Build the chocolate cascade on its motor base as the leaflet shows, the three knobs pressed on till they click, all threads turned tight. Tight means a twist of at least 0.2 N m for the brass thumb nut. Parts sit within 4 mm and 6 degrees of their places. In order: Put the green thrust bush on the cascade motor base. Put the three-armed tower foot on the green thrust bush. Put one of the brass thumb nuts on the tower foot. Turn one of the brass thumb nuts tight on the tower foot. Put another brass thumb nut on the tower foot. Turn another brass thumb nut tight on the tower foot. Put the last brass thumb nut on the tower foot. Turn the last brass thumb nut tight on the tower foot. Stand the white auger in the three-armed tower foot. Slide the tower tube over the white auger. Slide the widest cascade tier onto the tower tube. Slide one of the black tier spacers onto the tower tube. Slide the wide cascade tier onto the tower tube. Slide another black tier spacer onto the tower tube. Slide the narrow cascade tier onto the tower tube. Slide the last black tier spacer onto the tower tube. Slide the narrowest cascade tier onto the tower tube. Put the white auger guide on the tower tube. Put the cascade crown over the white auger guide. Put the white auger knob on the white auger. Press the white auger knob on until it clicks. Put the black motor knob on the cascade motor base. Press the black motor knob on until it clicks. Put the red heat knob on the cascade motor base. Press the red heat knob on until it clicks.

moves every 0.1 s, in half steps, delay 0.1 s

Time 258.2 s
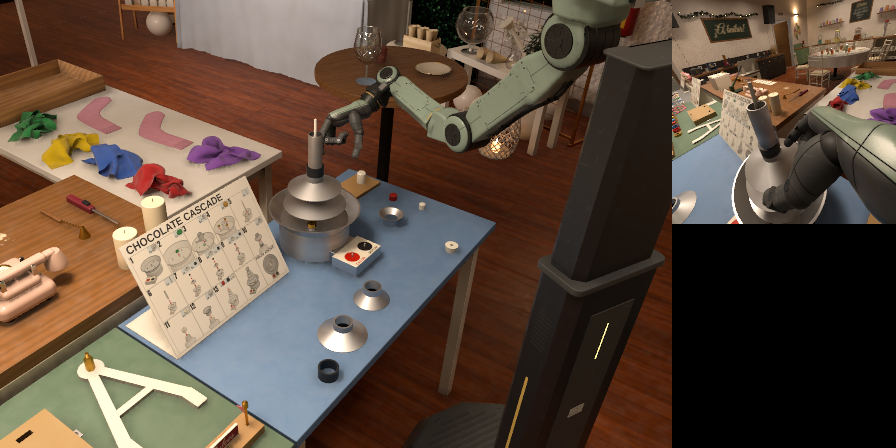C534 R511705644489573432401500516052t519508649i520605650m507553590r487548580e593674605

R539540415
R523540402
R514540398497498501500
R504538399497496501500
R498536400
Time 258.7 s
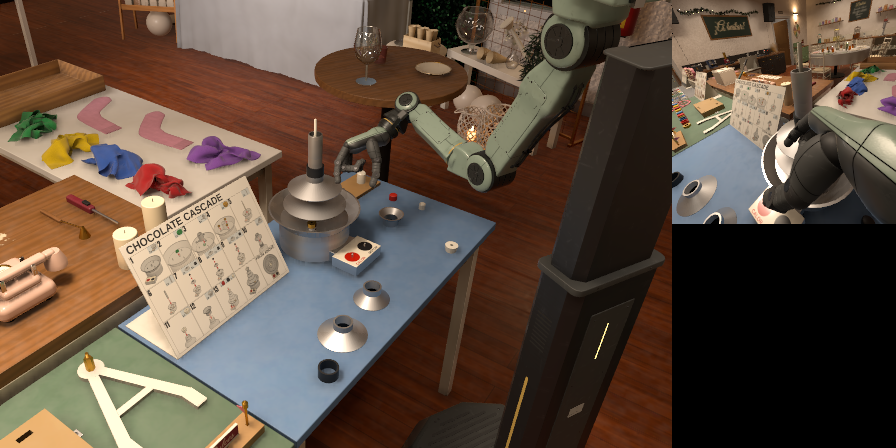C534 R520716619489573432401500517052t519508649i520605650m507553590r487548580e604686583

R495536400498496499500
R494536399
R491538400499498502500
R490540401499498502500
R489540403499498502500
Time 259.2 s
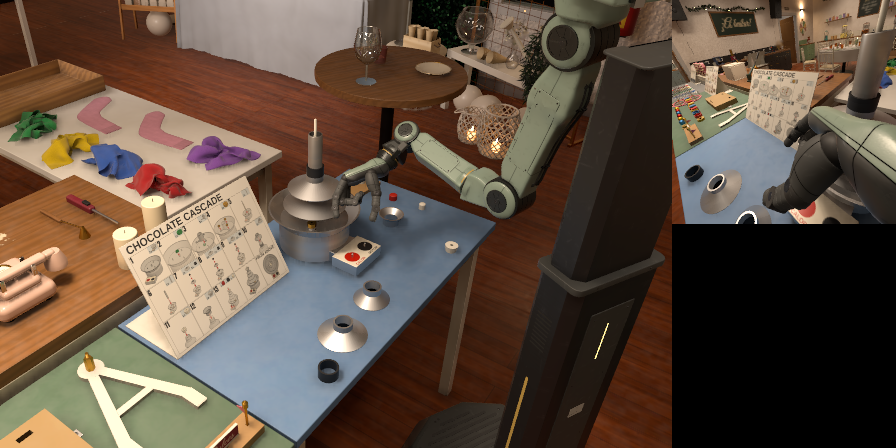C534 R518725594491573432401501514052t519508649i520605650m507553590r487548580e610690568

R489542403499498502500
R489546403499498502500
R489550406
R488552407499500502500
R489554410
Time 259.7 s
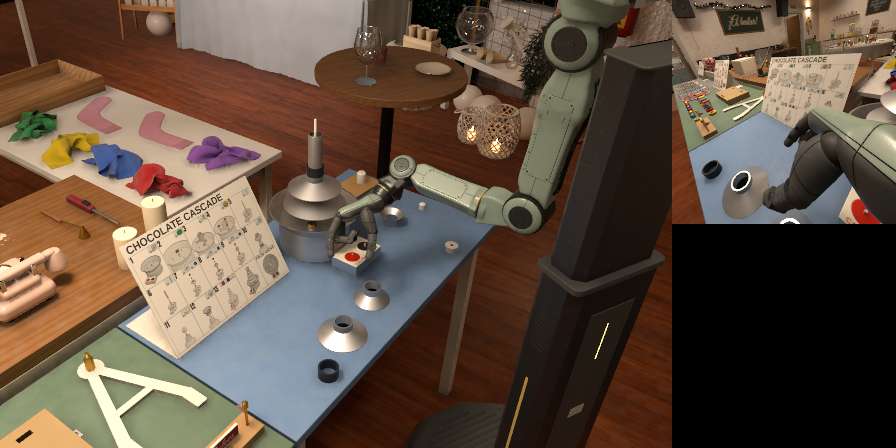C534 R515739565493572431401501511052t519508649i520605650m507553590r487548580e621692556

R491554414499500502500
R491552421
R493544439
R495534461
R497522479
